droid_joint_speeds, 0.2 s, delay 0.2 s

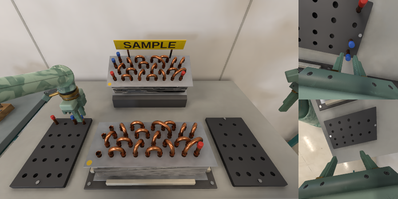R joints 108 76 -87 103 -130 126 -108, 444 -436 223, -1 0 -100, 100 1 -1, 70. L joints 99 41 -105 72 120 -89 -33, 590 310 67, 0 0 -100, 100 1 0, 28. Torso joints 282. Base. Head 0 41. Camera 174 0 526, 76 0 -65, 0 -100 0

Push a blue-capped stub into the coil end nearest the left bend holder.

[0.00, 0.00, 0.00, 0.00, 0.00, 0.00, 0.00, 0.36, 0.00, 0.00, 0.00, 0.01, 0.01, -0.01, 0.01, 1.00, 0.000, 0.000, 0.000, 0.00, 0.00, 0.00]
